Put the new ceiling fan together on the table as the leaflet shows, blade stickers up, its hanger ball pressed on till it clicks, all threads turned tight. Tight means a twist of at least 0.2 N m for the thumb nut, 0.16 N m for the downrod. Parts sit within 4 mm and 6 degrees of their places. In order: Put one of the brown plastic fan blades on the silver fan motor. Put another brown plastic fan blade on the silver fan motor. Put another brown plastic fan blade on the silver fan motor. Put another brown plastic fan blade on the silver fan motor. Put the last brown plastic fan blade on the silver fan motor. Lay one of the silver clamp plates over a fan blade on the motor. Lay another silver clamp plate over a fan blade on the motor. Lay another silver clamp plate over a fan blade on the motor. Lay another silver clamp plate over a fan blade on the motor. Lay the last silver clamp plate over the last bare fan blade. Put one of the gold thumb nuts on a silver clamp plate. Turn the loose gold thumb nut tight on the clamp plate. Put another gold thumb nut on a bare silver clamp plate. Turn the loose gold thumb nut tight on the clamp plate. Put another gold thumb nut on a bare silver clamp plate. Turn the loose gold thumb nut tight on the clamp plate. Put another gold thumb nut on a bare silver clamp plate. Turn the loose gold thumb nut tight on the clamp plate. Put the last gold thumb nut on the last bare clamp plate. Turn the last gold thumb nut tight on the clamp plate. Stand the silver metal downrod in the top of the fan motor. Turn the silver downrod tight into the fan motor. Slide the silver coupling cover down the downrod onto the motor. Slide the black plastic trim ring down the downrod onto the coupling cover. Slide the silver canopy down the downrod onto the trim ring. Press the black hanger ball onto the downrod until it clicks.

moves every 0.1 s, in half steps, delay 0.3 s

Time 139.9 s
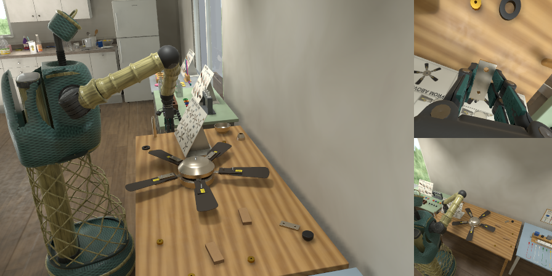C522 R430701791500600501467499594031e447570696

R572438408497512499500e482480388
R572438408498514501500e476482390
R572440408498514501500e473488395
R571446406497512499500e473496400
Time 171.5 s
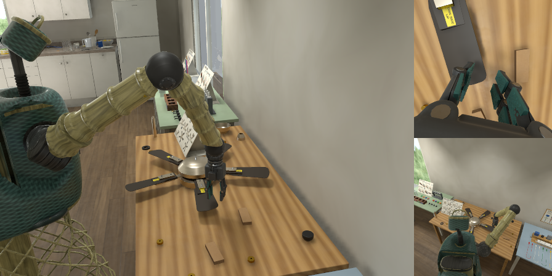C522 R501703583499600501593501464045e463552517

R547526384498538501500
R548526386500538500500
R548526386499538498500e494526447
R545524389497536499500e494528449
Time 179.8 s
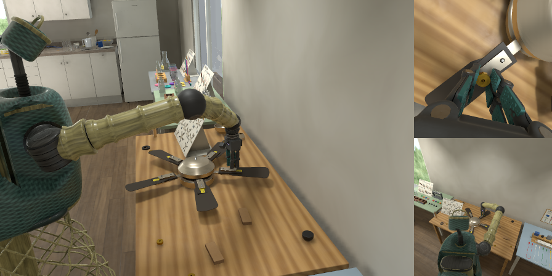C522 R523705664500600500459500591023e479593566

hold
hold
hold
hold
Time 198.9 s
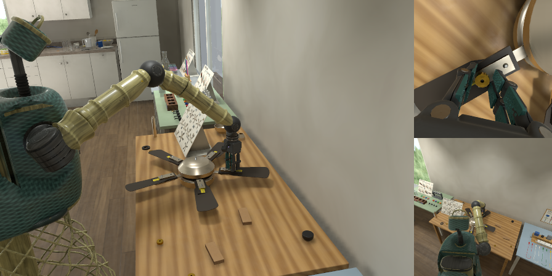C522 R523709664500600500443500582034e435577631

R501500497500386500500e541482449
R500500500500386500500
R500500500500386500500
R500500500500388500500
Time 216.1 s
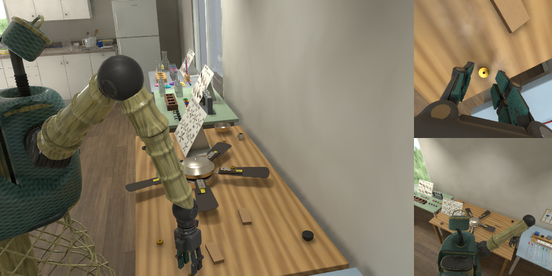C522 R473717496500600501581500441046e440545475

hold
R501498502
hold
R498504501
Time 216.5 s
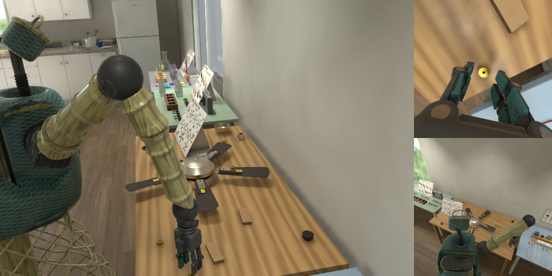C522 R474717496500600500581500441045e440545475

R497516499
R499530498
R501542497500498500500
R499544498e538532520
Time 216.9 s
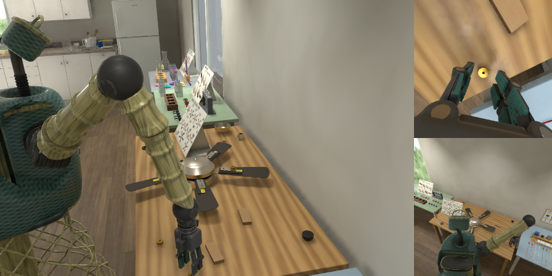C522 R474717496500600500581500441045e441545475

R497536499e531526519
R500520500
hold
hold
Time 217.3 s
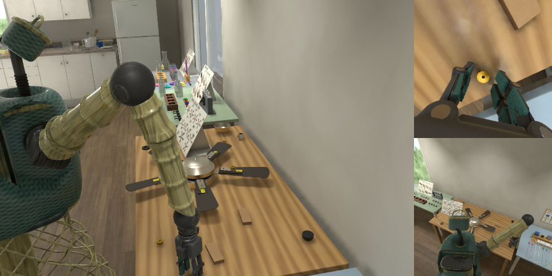C522 R474725495500600500582500442046e448551479

R498498501500500500468
hold
hold
hold
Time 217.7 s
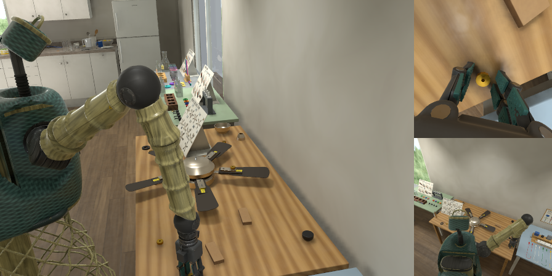C522 R474728495500600500581500442046e450553480

hold
hold
R499484503
R498468507498496501500
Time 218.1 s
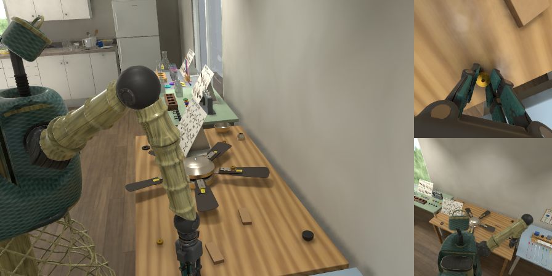C522 R474728495500600500582500442023e450553480

R493456523498484501500
R485454547500466500500
R477464579500442500500e495470531
R472478603500424500500e516480556
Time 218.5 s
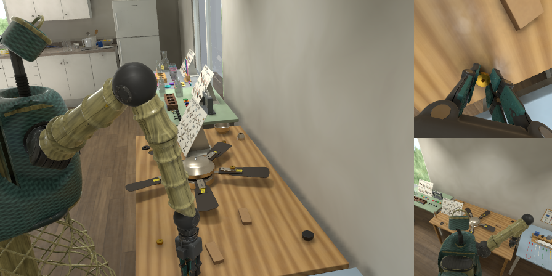C522 R473724496500600500583500444023e448551479

R467486615500416500500e526486569
R466488618501414502500e525490567
R466486618501414502500e524492570
R465488616503414501500e522492577
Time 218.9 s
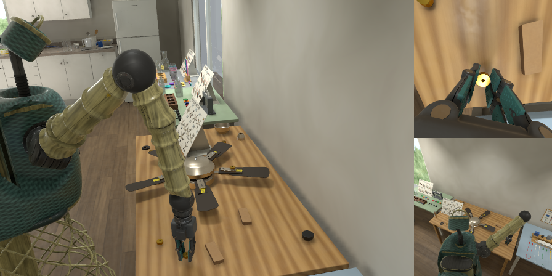C522 R468717514500600499599500488023e447544488

R466488618503414501500e521490592
R466486618502414499500
R464486618502414499500e511484622
R466486618503414501500e502482634
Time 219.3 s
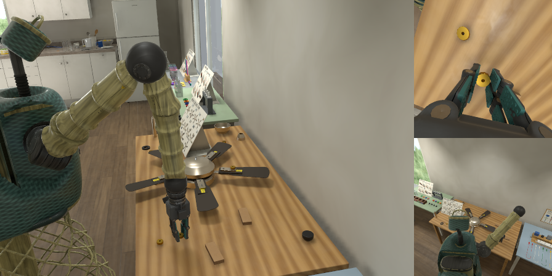C522 R461715539500600499586501550023e453542505

R466486618501414502500e491480645
R465486616501414502500e478478650
R466486618503414501500e470482637
R468486617503414501500e474490603
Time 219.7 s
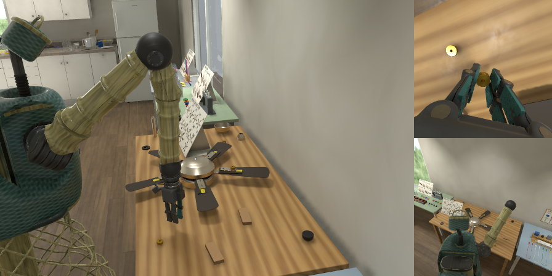C522 R454712564500600499538501593023e455538531

R467486615502414499500e488502556
R467486615502414499500e503514524
R470486617503414501500
R470486618503414501500
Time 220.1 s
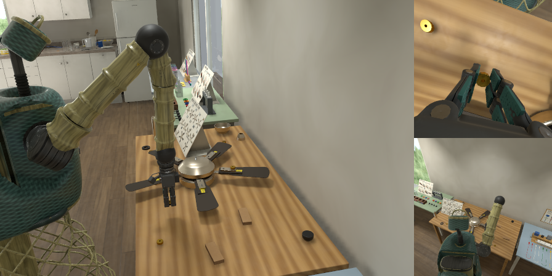C522 R447709589500600499474501597023e450534560

R470486617503416501500
R468488611501418502500
R473488594501430502500
R480490577503444501500e518530517
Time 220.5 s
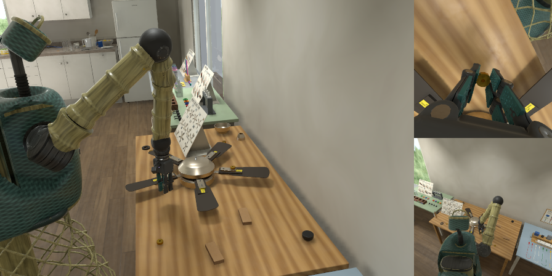C522 R440706614500600499421501561023e451538566

R487494552503462501500e514522510
R491496532502478499500e507512508
R497498516502490499500e503506503
hold
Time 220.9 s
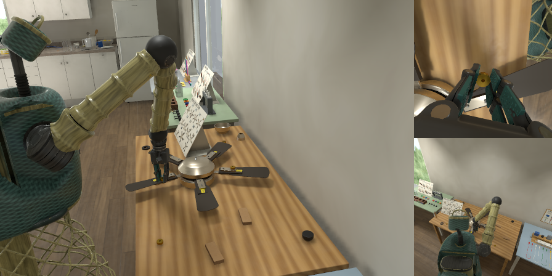C522 R434704633500600499401500517023e455545571

hold
hold
hold
hold
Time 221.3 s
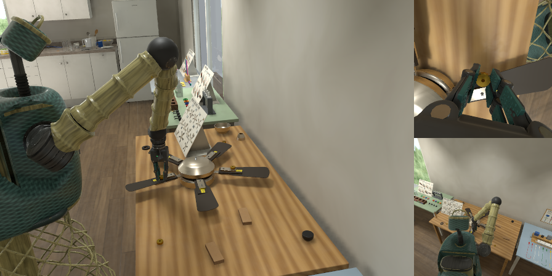C522 R434704636500600500400500510023e456547573

R499502498
hold
R498500501
hold
hold
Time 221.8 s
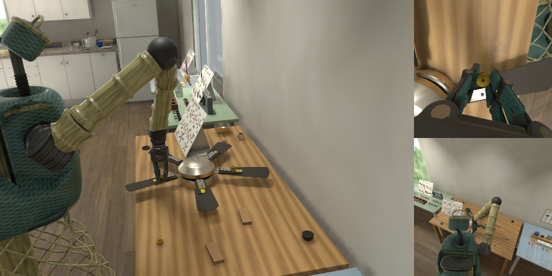C522 R434704636500600500400500510023e456547573

R498498513
R496498528
R490500549
R488500562
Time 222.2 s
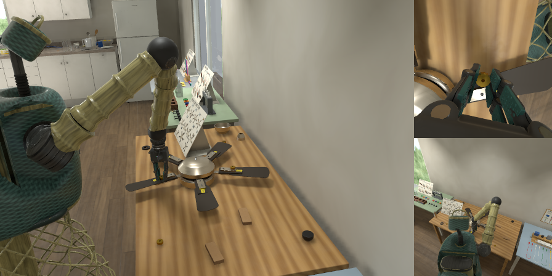C522 R434704636500600500400500510023e456547573

R490502549
R495504531
R497504511
hold
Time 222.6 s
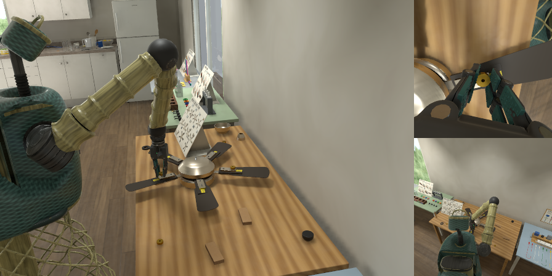C522 R432704647500600499400500510023e455549579

R500500500
hold
hold
hold
R500502500
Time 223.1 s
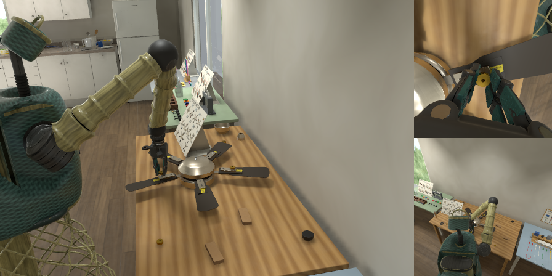C522 R431705649500600500400500510023e455550582

R500504500
R500508500
R498508501
R498508501
R498510501502500499500
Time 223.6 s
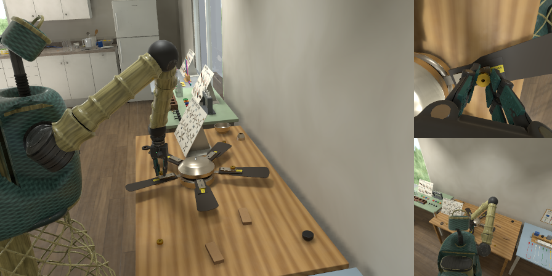C522 R432705649500600500400500510023e455550583

R500510500
R501508502
R498500501
hold
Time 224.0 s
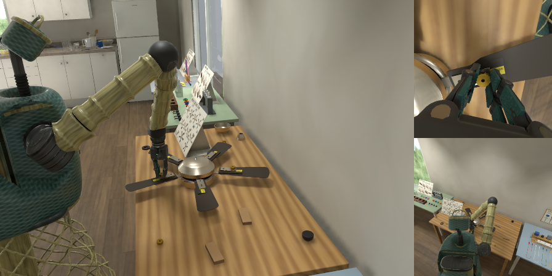C522 R431708649500600500400500510023e455551584

hold
hold
hold
hold
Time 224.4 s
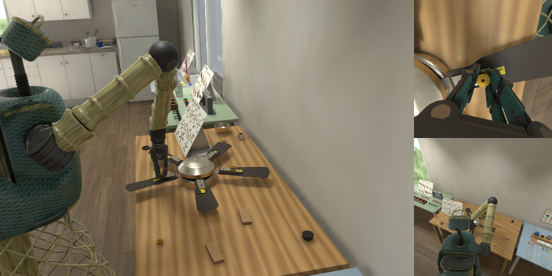C522 R432708649500600500400500510023e455551584

R499500503500546500500
R499500503500594500500
R499502503500614500500
R499502503500616500500
R499502503501618502500
R499502503501616502500
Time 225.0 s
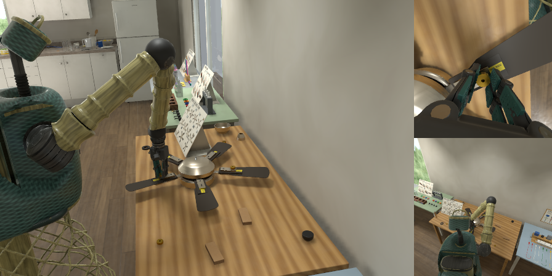C522 R432708649500600500410500543023e450548589

R498502501500616500500
R499502503500616500500
R499502503500618500500
R499502503500616500500
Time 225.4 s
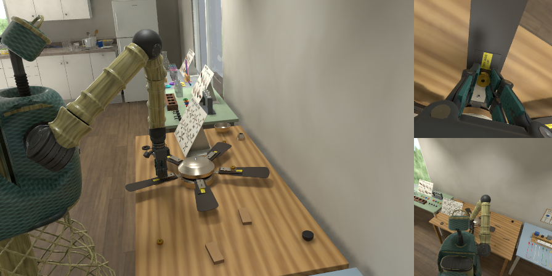C522 R432708649500600500474500597023e437541599

R499502503500616500500
R499502503500616500500
R498502501501618502500
R498502501501616502500
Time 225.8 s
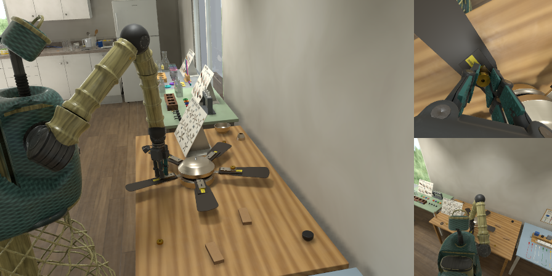C522 R432708649500600500558500582023e424537609

R499502503500608500500
R497502503500598500500
R497502503501592502500
R499502503501592502500e490502509
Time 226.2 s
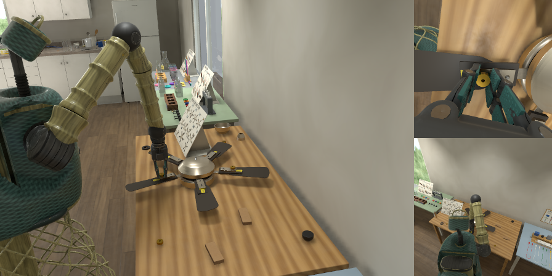C522 R432708649500600500600500509023e415536616

R498502501500594500500e504502499
R498502501501592502500e508502498
R499502503501594502500e504502499
R499502503500592500500e504502499
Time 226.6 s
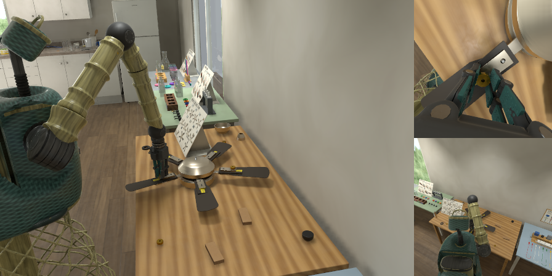C522 R432708649500600500581500441023e409536620

R499502503501592502500e509502495
R499502503501594502500e504502501
R499502503500592500500e504502501
R499502503500592500500e504502499
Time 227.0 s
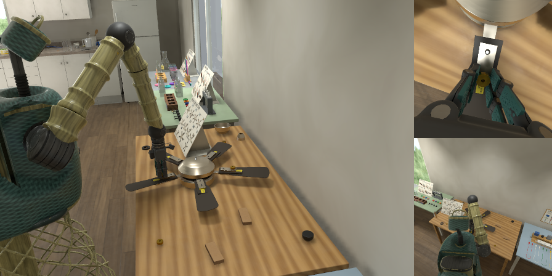C522 R432708649500600500524500403023e409536620

R498502501502592499500e502502499
R498502501502594499500e501502502
R499502503501594502500e504502501
R499502503501592502500e502502499
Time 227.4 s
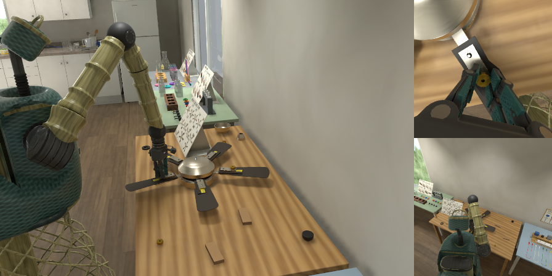C522 R432708649500600499457499410023e410536620

R499502503502592499500e504502499
R498502501500592500500e506502498
R499502503500592500500e506502498
R498502501502594499500e500502500
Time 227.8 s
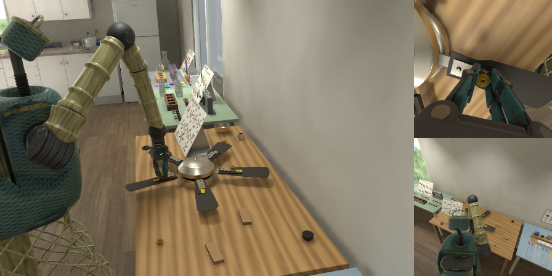C522 R432708649500600500409500459023e409536621

R498502501502584499500e500502500
R498502501500552500500
hold
hold
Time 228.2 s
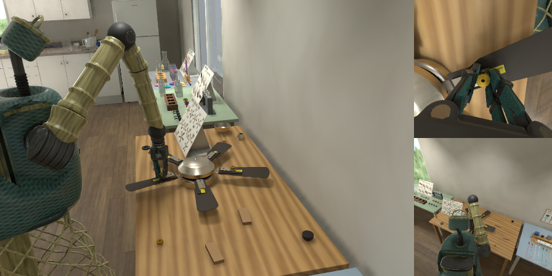C522 R432708649500600500404500527023e410536620

R498502501500500500512
R498502501501492502500
R498502501500452500500
R500500500502410499500
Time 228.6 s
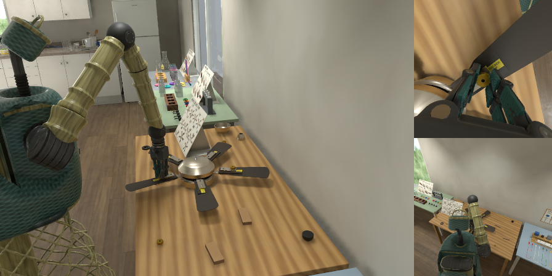C522 R432708649500600500413500549023e409536620

R500498500500390500500
R500498500500388500500e543502470
R498500501500388500500
R500500500500388500500
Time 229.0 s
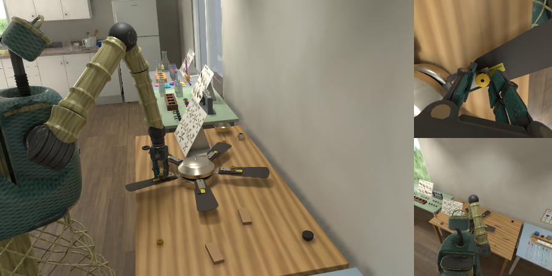C522 R431708649500600500401500516035e413536618

R500500500500390500500e549508463
R500500500502388499500
R500500500502388499500e556514457
R500500500500388500500
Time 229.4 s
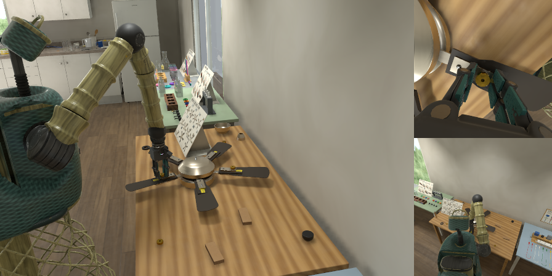C522 R431708649500600500423500437035e421537612

R500500500499388498500e565524452
R500500500499388498500
R500500500500390500500
R500500500500388500500e566538444
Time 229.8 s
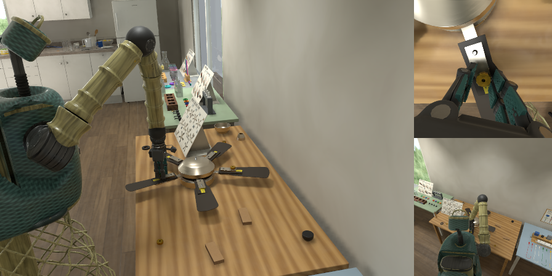C522 R431708649499600500496500400035e434540603

R500500500500388500500
R500500500500388500500e554540452
R498500501500392500500
R498500501500392500500e542536461
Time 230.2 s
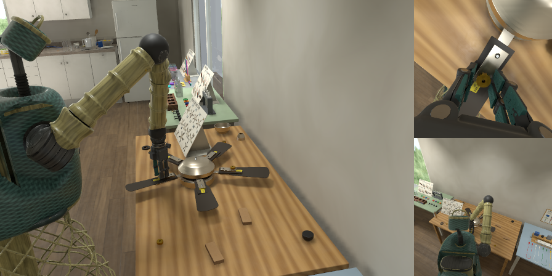C522 R431708649500600500572500431035e448546591

R500500500502394499500e537534465
R499502498502394499500e534532468
R499500498499394498500e529530472
R498500501499396498500
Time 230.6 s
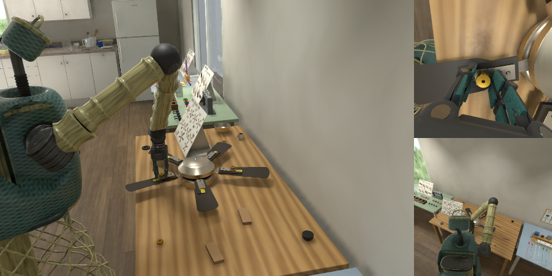C522 R431708650500600500600500507035e458555582

R501500502500398500500e521526479
R500500500500400500500
R500500500500418500479e515520483
R498498501500456500500
